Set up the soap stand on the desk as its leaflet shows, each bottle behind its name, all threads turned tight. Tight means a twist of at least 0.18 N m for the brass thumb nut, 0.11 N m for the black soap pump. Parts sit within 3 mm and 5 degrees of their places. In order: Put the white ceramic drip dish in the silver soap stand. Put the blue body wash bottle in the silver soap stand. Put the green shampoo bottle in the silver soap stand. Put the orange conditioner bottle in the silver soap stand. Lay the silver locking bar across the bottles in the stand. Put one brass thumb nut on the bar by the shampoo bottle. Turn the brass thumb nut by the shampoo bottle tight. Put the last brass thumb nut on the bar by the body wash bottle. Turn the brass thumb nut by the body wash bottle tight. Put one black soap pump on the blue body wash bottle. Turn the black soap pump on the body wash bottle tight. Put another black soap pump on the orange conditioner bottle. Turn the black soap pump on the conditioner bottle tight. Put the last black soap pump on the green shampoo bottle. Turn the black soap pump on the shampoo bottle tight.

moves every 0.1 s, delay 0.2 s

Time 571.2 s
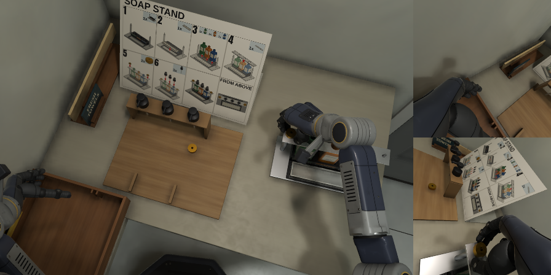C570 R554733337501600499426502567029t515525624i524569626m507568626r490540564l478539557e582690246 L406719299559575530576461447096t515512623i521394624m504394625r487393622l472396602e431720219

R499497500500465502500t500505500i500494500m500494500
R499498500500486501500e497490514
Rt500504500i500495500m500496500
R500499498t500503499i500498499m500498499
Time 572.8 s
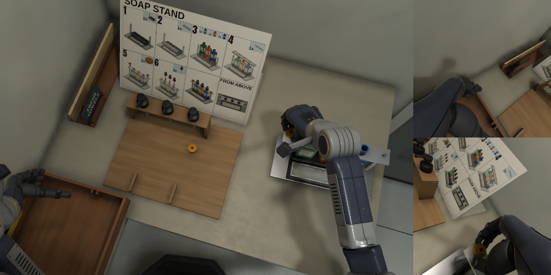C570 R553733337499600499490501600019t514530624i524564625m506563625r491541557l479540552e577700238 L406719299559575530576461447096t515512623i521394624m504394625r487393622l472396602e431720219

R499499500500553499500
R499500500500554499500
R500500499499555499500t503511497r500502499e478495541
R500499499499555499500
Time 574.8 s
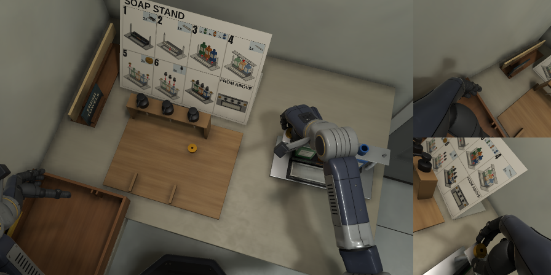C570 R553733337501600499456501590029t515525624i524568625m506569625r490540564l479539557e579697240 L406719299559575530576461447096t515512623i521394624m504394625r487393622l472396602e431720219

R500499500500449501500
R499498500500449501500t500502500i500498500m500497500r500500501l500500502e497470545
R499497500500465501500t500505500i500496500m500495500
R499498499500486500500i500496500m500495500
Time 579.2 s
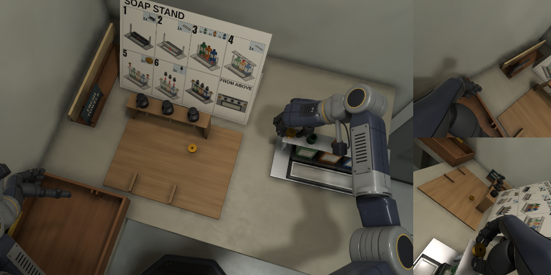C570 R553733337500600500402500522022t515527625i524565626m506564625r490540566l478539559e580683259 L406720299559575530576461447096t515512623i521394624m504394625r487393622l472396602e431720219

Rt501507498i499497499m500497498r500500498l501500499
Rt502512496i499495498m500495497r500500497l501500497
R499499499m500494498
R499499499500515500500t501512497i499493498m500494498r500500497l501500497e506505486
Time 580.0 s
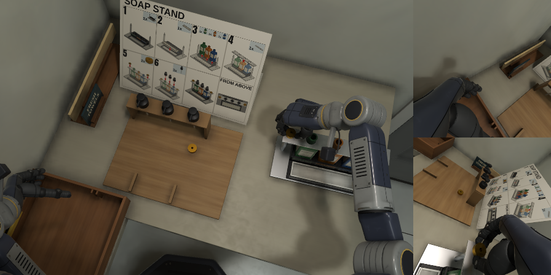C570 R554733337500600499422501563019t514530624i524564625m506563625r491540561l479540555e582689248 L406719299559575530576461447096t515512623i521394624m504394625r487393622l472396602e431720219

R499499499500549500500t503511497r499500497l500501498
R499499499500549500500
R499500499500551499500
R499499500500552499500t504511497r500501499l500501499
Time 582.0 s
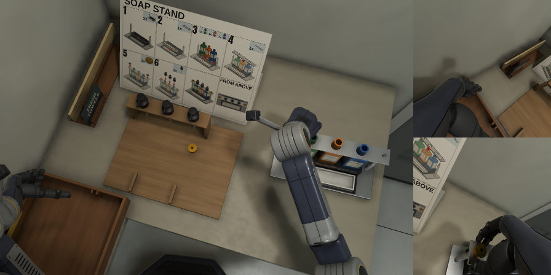C570 R553733337500600500535500593029t514525624i524568625m506568626r490541559l478541553e569705242 L406719299559575530576461447096t515512623i521394624m504394625r487393622l472396602e431720219

R501500498500450501500r500500504l500500503
R501500499499450501500l500500503
R501500500500450500500r500500502
R500499499500450501500r500500502
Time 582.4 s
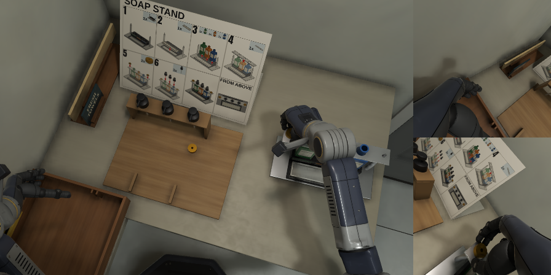C570 R553733337501600499459501591029t515525624i524568625m506569625r490540564l479539558e579697240 L406719299559575530576461447096t515512623i521394624m504394625r487393622l472396602e431720219

R500499499500450501500
R499499500500448501500t500501500i500499500m500499500
R498498500500460501500t500505500i500495500m500495500
R499498500500482501500
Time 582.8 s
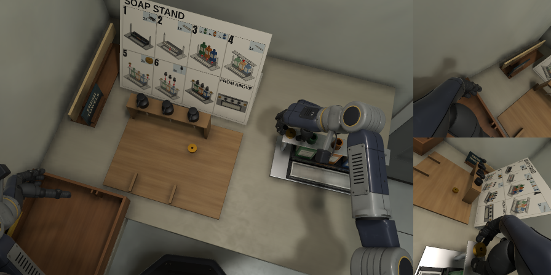C570 R554733337501600500407501537028t515525624i524568625m506568625r490540566l479539559e580687255 L406719299559575530576461447096t515512623i521394624m504394625r487393622l472396602e431720219

Rt499500500i500494500m500495500
Rt500504499i499499499m500500499
Rt501508498i499498499m500499499r500500497l500501498
Rt501510498i499498499m500498499l501500497
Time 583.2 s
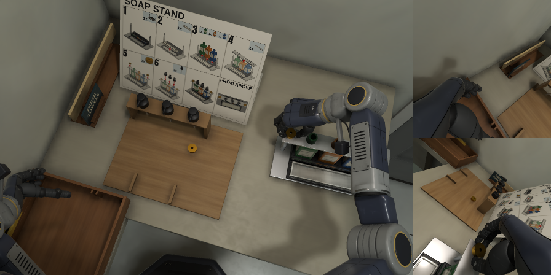C570 R553733337499600500402500521022t515527625i524564626m506563625r490540566l479539559e579684259 L406719299559575530576461447096t515512623i521394624m504394625r487393622l472396602e431720219

Rt501510498i499496499m500496499r500500497l501501497
R499499499500515499500i499495499r500500497l501501498e506505486
R499500499500537499500i499494499m500495499l500500498
R499500498500549500500i500495499m500496499r500500497l500500498
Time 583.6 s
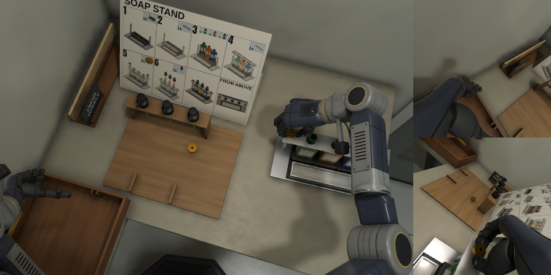C570 R554733337500600499405501530020t515529624i523564625m507563625r490540562l479540556e580685257 L406719299559575530576461447096t515512623i521394624m504394625r487393622l472396602e431720219

R499500498500550500500r500500497l500500498
R499500499500549500500t503511497i499494498m499495498l500501498e497518471
R499500499500548500500t503513496m499494497r499501498l500501498
R499500499501547499500l500501498
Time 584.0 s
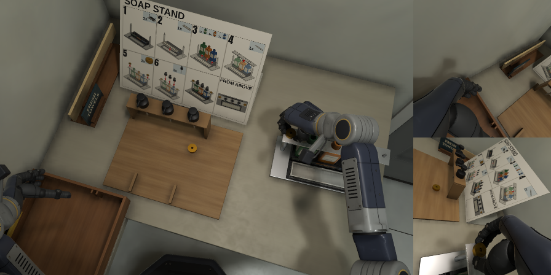C570 R553733337500600499451501587019t514529624i524563625m506563625r491540559l479540553e581695241 L406719299559575530576461447096t515512623i521394624m504394625r487393622l472396602e431720219

R499500499501548499500t503512497m500495498r500501498
R499499499500549500500r500501499l500501499
R499500500499552500500e478510522
R499500500499554499500
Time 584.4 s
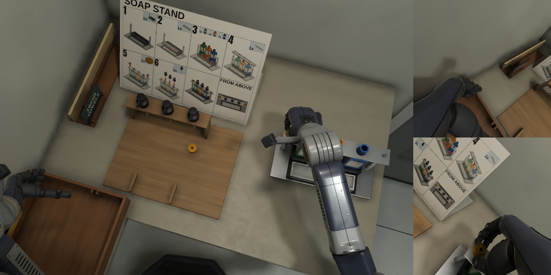C570 R553733337499600500522500598019t514529624i524563625m506563625r490541557l478541551e573703239 L406719299559575530576461447096t515512623i521394624m504394625r487393622l472396602e431720219

R499500500499554498500r500501499
R499500500499554499500e477492543
R500500500500555499500
R500499499499552499500t503510498i499495499m500496499r500501500
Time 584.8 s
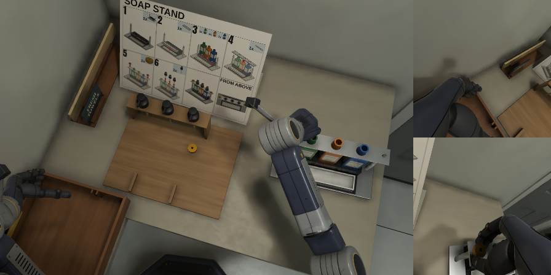C570 R553733337499600500586501551019t514529624i524563625m506563625r490542556l478542551e563703254 L406719299559575530576461447096t515512623i521394624m504394625r487393622l472396602e431720219

R499499499499534499500t501504499i500499500m500499500
R499499499499510499500t500499500i500501500m500501500r500499500
R500500499499482500500t500498500i500502500m500502500r500499500e511503489
R500500499499458500500t501497500i500503500m500503500
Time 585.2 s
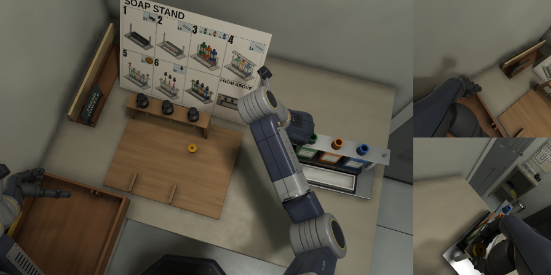C570 R553733337500600500600500503021t513528624i524564625m506564625r490543556l478542551e555700265 L406720299559575530576461447096t515512623i521394624m504394625r487393622l472396602e431720219

R500500498499448500500t501497500i500503500e527511461
R500500498500446500500
R500500499500446500500t500499500m500501500r500500502l500499501e523504460
R499499499500446500500i500501500m500501500r500500503l501498503
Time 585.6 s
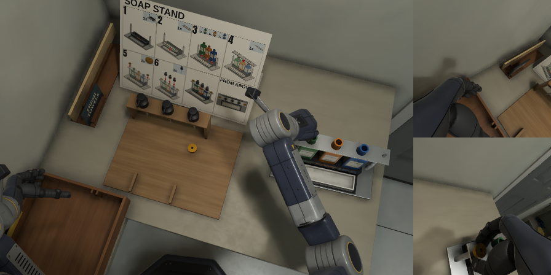C570 R553733337500600499573500569027t514525624i524567625m506567625r490542556l478542551e566704250 L406719299559575530576461447096t515512623i521394624m504394625r487393622l472396602e431720219

R500499499500447501500m500501500r500499504l500499502e524491474
R501500499500448501500i500501500m500501500l501497503
R501500499500450501500m500501500r500498504l500499504
R501500499500452501500t501500500
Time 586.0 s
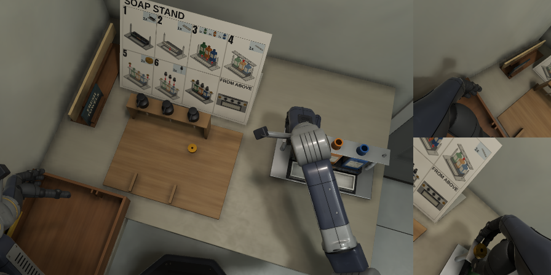C570 R553733337501600499500501600029t514524624i524568625m506568625r490541560l478540554e576700239 L406719299559575530576461447096t515512623i521394624m504394625r487393622l472396602e431720219

R501500499500453501500r500499503l500501503
R500500500500452501500
R500500500500450500500r500500502
R500499500500448501500t499500500r500501501
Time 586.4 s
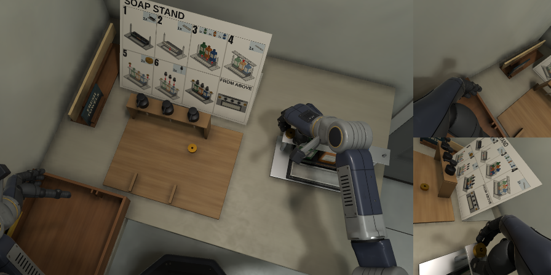C570 R553733337501600500433501574029t516525624i524569625m506568625r490539564l478540558e582692244 L406719299559575530576461447096t515512623i521394624m504394625r487393622l472396602e431720219

R499499500500455501500t499504500i500495500m500496500r500501502l500499501
R498499500500476501500
R499499499500493500500t500504500i500495500m500495500
Rt500501500i500499500m501500500e502496502
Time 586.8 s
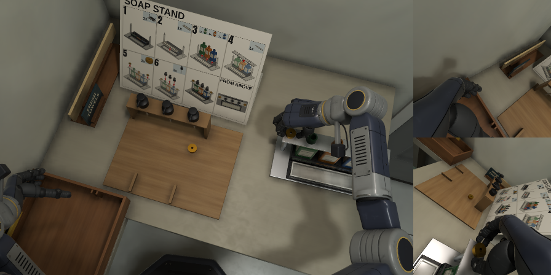C570 R553733337500600500403500523024t515526624i524565625m506565625r491540566l478539559e580683259 L406720299559575530576461447096t515512623i521394624m504394625r487393622l472396602e431720219

Rt500506498i500498499m500499499r500500499l501501499
Rt501509498i499497499m500498499r500500497l501501497
Rt500504499i500498499m500498499
R499499499500509500500t501505499i499497499m500497499r500500497l500500497
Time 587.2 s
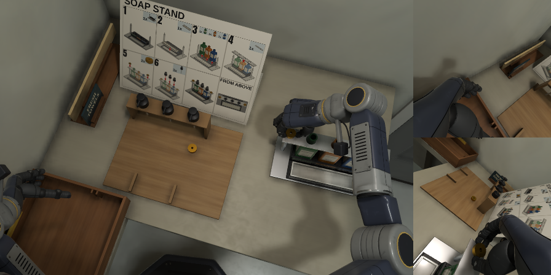C570 R553733337500600500402500522021t515529624i524564625m506565625r491540565l479539558e580683259 L406719299559575530576461447096t515512623i521394624m504394625r487393622l472396602e431720219

R499499498500530500500t501506499r500500497
R500500498500546499500l500500498
R499500498500550500500t501509498i500496499m500496499r499500497l501501498
R499500499500550500500t502509498i500495499m500495499l501501498e491527470
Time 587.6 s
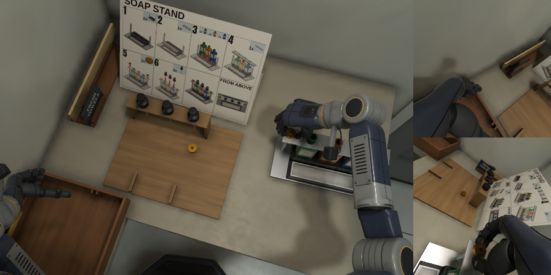C570 R553733337501600499419501558020t515529624i523564625m506564625r491540561l479540555e582689248 L406719299559575530576461447096t515512623i521394624m504394625r487393622l472396602e431720219

R499500499500549500500t503510498i499494499m499494498r500500497l500501498
R499499499500549500500t503511497r500501497l500500498
R499500499500550499500l500501498
R499500499500551499500i499494498m500494498
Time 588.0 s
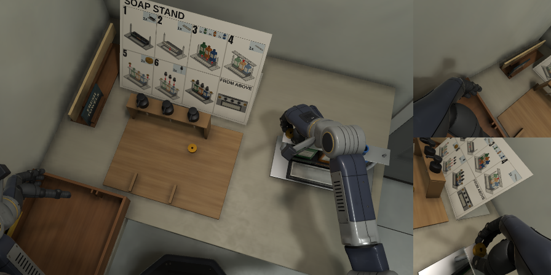C570 R553733337499600499481501598019t514529624i524563625m506564625r490540558l479541552e577699238 L406719299559575530576461447096t515512623i521394624m504394625r487393622l472396602e431720219

R499500500500553499500r500501499l500501499
R499500500500554499500
R499500499500554499500e479497537
R500500499499555499500t503511497r499502499
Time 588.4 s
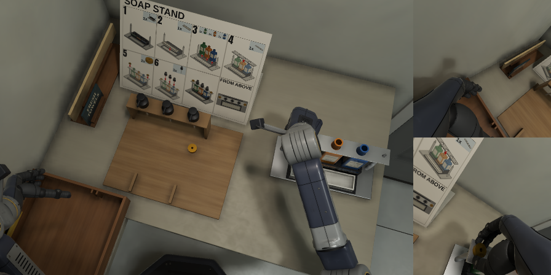C570 R553733337499600500557500582019t514529624i524563625m506564625r490542556l478542551e567706245 L406719299559575530576461447096t515512623i521394624m504394625r487393622l472396602e431720219

R500500499499555499500
R499499499499553499500t503510498i499496499m500496498r500501500
R499499499499536499500t501504499i500498499m500498499r500499500e482487530
Rt500499500i500501500m500501500
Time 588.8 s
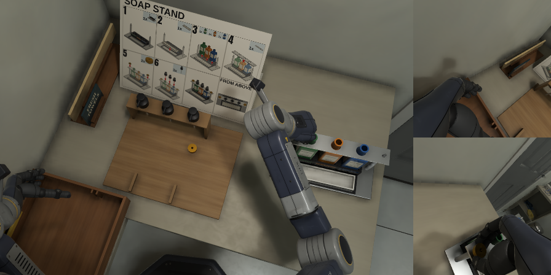C570 R553733337499600501599501514019t515529624i524563625m506563625r490543556l478542551e556701262 L406720299559575530576461447096t515512623i521394624m504394625r487393622l472396602e431720219

R500499499499485500500t500498500i500502500m500501500r500499500
R500499499499460500500t500497500i500503500m500503500
R500500498500449500500i500503500e525512462
R500500498500448500500t500498500
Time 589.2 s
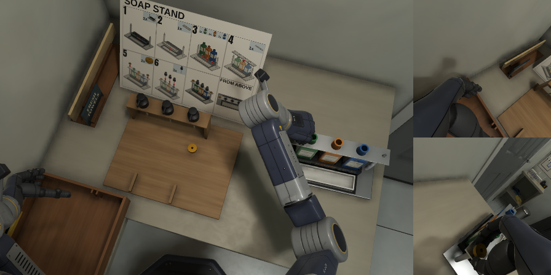C570 R553733337500600500595500531024t514526624i524565625m506566625r490542556l478542551e559702259 L406720299559575530576461447096t515512623i521394624m504394625r487393622l472396602e431720219

R500500498500447500500t500499500m500501500r500500502l500499501
R499500499500447500500i500501500m500501500e521500466
R499500499500447500500i500501500r500499505l501498505
R500500499500447500500i500501500
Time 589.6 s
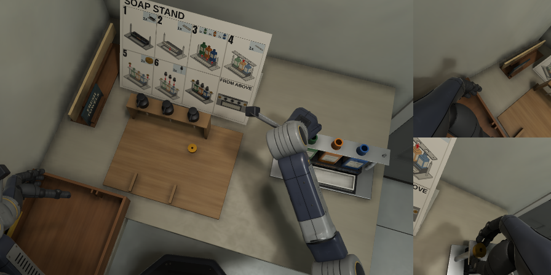C570 R553733337500600499544501590027t514525624i524567625m506568625r490542557l478541552e568705243 L406719299559575530576461447096t515512623i521394624m504394625r487393622l472396602e431720219

R501500499500448501500i500501500r500500504
R501500499500450501500r500500502l500500502
R501500499500450501500r500500502
R500500499500450501500t501500500r500499504l500500503
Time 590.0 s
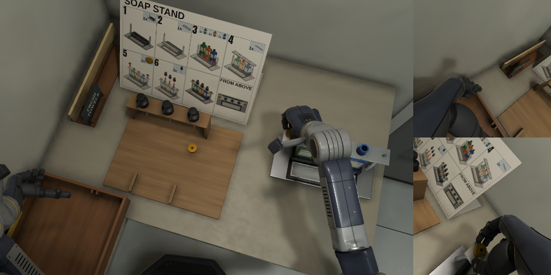C570 R553733337501600499467501594028t514525624i524568625m506568625r490541562l479539556e578698239 L406719299559575530576461447096t515512623i521394624m504394625r487393622l472396602e431720219

R500499500500463501500t500504500i500497500m500496500e507481522
R500499500500484501500
Ri500496500m500496500
Rt500504500i500496500m500496500
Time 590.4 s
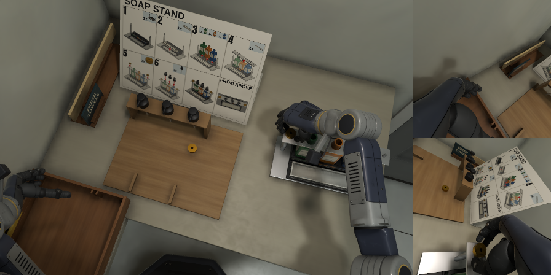C570 R553733337500600500424501565024t515527624i524567625m506565625r490540566l479539559e582691246 L406720299559575530576461447096t515512623i521394624m504394625r487393622l472396602e431720219

R499500499500500500500t500499500i500496500m501501500
Rt500501500i500501500m500499500
Rt501507498i499499499m500497498r500500498l500500499
R500500499500513500500t502514496i499496498m500493497r500500497l500500497
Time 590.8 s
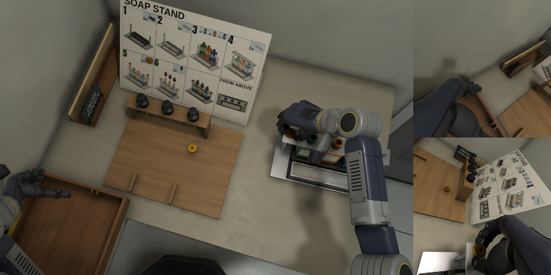C570 R553733337500600500424500565022t515527624i524564625m506565625r490540566l479539559e581691247 L406719299559575530576461447096t515512623i521394624m504394625r487393622l472396602e431720219

R500500499500533500500t502521493i499491497m500490496r500500497
R499500498500545500500t502516495i499493498m500492497r500500497l501501498
R499499499501548500500t503518495i499492498m499491497r500500497l501501498
R499499500501548500500t504519494i498491497m499490496r500500497l501501498
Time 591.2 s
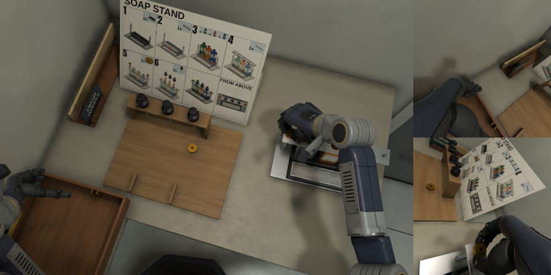C570 R553733337500600499457501590018t514531623i524564624m506564625r490540563l479540556e580696240 L406719299559575530576461447096t515512623i521394624m504394625r487393622l472396602e431720219

R499499500500549499500t504521493i498490497m499489496r500500497l500500498e482515504
R499499500500551499500t505522493i498489497m500489496r500500497l500500498
R499499500500553499500l500500498
R500499500500552500500e479501533
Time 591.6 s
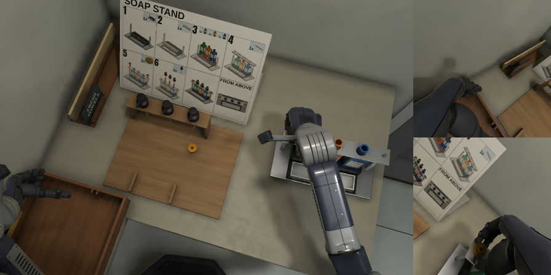C570 R553733337500600500530501595017t512531623i524563625m505563625r490540559l479540553e571703240 L406719299559575530576461447096t515512623i521394624m504394625r487393622l472396602e431720219

R500499500500543499500t508522493r500501498l500501498
R499499499500533499500
R499499499500529499500t511523492
R499499500499528500500t513522492r499502499
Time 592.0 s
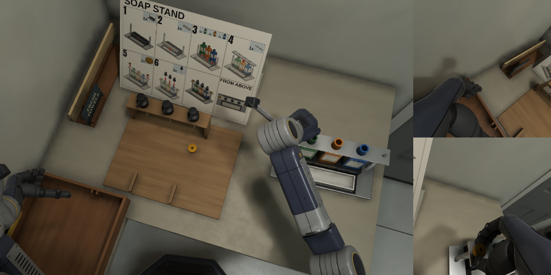C570 R553733337500600500582500557016t509531623i524562625m506562625r491541557l478541551e563704252 L406719299559575530576461447096t515512623i521394624m504394625r487393622l472396602e431720219

R499499500499528500500e488491525
R499499500500526500500
R499499500500516500500t515522492r500501500
hold
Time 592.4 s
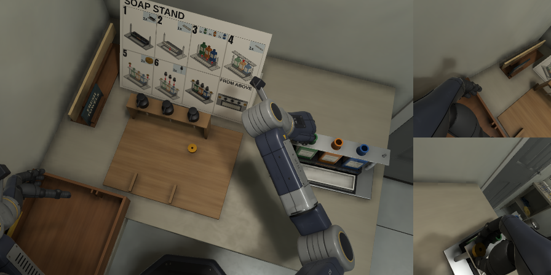C570 R553733337500600501598500519016t508532623i525562625m506562625r490542556l478542551e558701261 L406719299559575530576461447096t515512623i521394624m504394625r487393622l472396602e431720219

R499499501499501500500t517522492i497489496
hold
hold
R500500500500500500500t518522492
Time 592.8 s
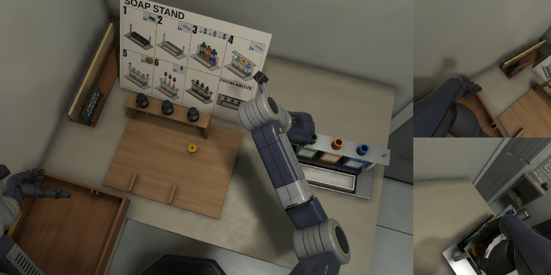C570 R553733336500600500599500515015t509532623i525563625m506561625r490543556l478542551e557701263 L406719298559575530576461447096t515512623i521394624m504394625r487393622l472396602e431720219

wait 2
Ri496487495
Rt513519493i497489496m500493497
R499499501t507508498i499495499m500497499
R499499502t500499500i501500500m500501500
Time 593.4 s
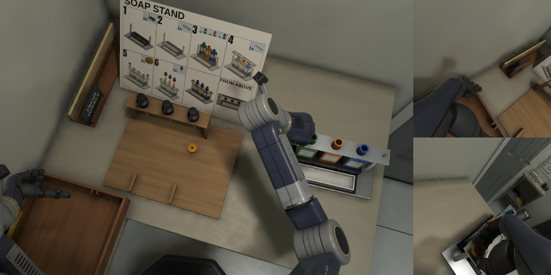C570 R553733336501600500599499515015t509532623i524563625m506560624r490543556l478542551e557701262 L406719299559575530576461447096t515512623i521394624m504394625r487393622l472396602e431720219

R499499502500488501500t500498500i500502500m500502500
R498499502500473501500t501497500i500504500m500503500
R498499501500465500500t502497500i500505500m500503500
R499499499499464500500t507500501i499499500m501501500r500497510l501498508e518505474
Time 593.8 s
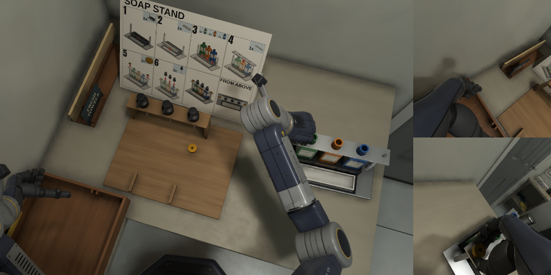C570 R553733337500600500594500534021t508528623i525565625m506564625r490543556l478542551e560702258 L406720299559575530576461447096t515512623i521394624m504394625r487393622l472396602e431720219

R499500498500476500500t506500501i499496500l501497509
Rt504500501m500501501
R500499499500498500500i500496500
Rt502507499i499498500m500497499
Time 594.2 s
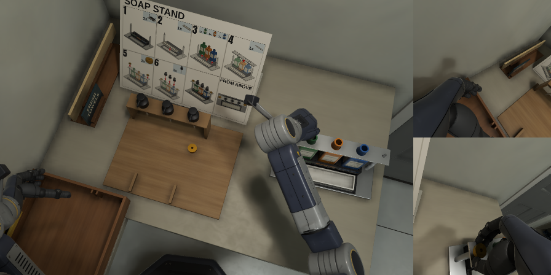C570 R553733337500600500576500565023t514527624i524564625m506566625r490540566l479539559e564704251 L406719298559575530576461447096t515512623i521394624m504394625r487393622l472396602e431720219

R499500499t502516496i498495498m500493497r500500497l500500498
R499500499500501500500t502518495i498494498m500492497l501500497
R500500499500509500500i499492497m500492497r500500497
R500499499500519500500r500500497l501501497
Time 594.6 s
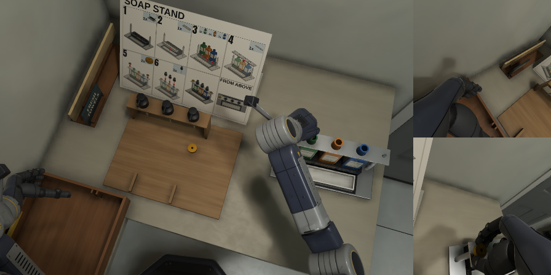C570 R553733337500600500576500565019t514530624i523564625m506564625r490540564l479539558e564704251 L406719299559575530576461447096t515512623i521394624m504394625r487393622l472396602e431720219

R500499499500523500500t503518494i499490497m499491496r500500497
R500499499500524500500t505520493i498490497m499490496r500500497l500500498
R500499499500525500500t507523493i498489497m499489496r500500497l500500498
R500499499500524499500t509522493l500500498e490491520
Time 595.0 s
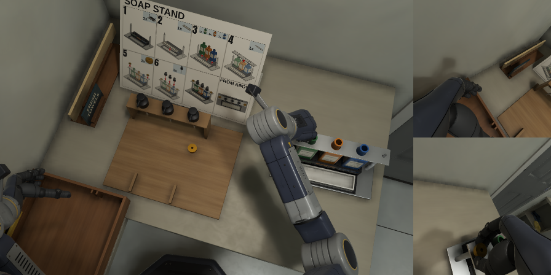C570 R553733337500600500593500537018t510531623i524562625m506564625r490540560l479539555e560703258 L406720299559575530576461447096t515512623i521394624m504394625r487393622l472396602e431720219

R500499498500516499500m500488496r500501498l500501498
R500499498500506500500t512522492r500501498
hold
Rt513522492m498487494r500501499l500501499
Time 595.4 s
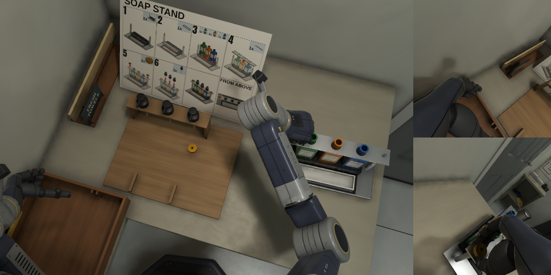C570 R553733337500600500599500515017t508531623i525561625m507565625r490540558l479540552e557700263 L406720299559575530576461447096t515512623i521394624m504394625r487393622l472396602e431720219

Rt512519494i498491497m498489495
Rt505508498i499496499m500495498
Rt499500500i500501500m501501500r500499500l500499501
Rt499498500i500502500m501502500
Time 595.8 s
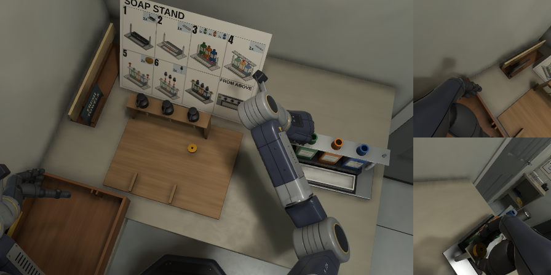C570 R553733337500600500599500515018t509531623i525562625m506565625r490541557l478541552e557701263 L406719299559575530576461447096t515512623i521394624m504394625r487393622l472396602e431720219

Rt500497500i500503500m500503500
Rt501496500i500504500m500504500
hold
Rt502498500m500501500r500500502l501500502
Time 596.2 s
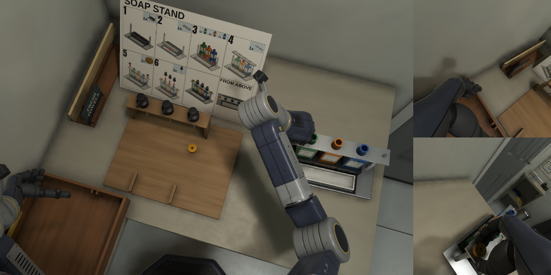C570 R553733337500600500599500515025t508527623i525565625m507568625r491540557l478540552e557700263 L406719299559575530576461447096t515512623i521394624m504394625r487393622l472396602e431720219

Rt504499500i499502500r500500504
Rt505499501r500499504l500500504
Rr499501504
Rr499501503l500500503
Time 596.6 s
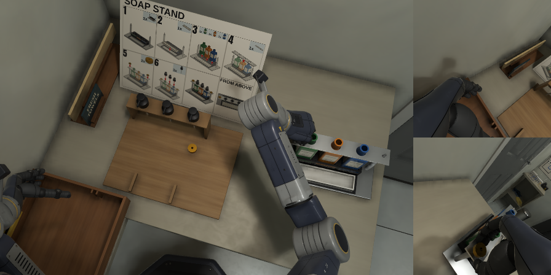C570 R553733337500600500599500515029t512525624i524568625m507569625r491540561l479540555e557700263 L406719299559575530576461447096t515512623i521394624m504394625r487393622l472396602e431720219

Rt502500500r500501503
R501500499r500500502l500500502
Rr500500502
Rm499500500
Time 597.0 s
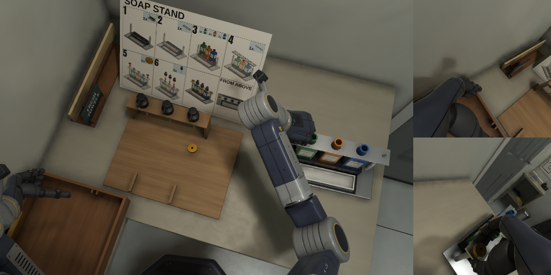C570 R553733337500600500599500515029t515525624i524569625m507569625r490541564l478540558e557700263 L406719299559575530576461447096t515512623i521394624m504394625r487393622l472396602e431720219

Rr500500501l501499501
hold
Ri499500500
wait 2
Ri500500501
hold
R500497499500501500500
R500493499i500501500
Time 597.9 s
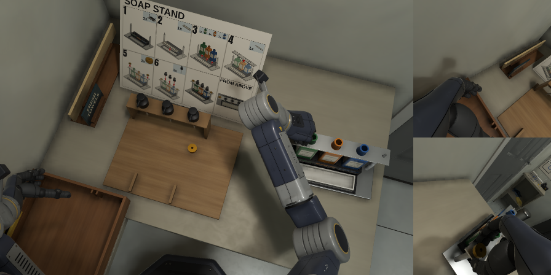C570 R553733337500600500599500515029t515525624i523568626m506569625r490540566l479539560e557700263 L406719299559575530576461447096t515512623i521394624m504394625r487393622l472396602e431720219

R499484499
R495472499501499500500
R487469499t500497500i500503499m500503500
R476481499502498501500i500503500e507482514
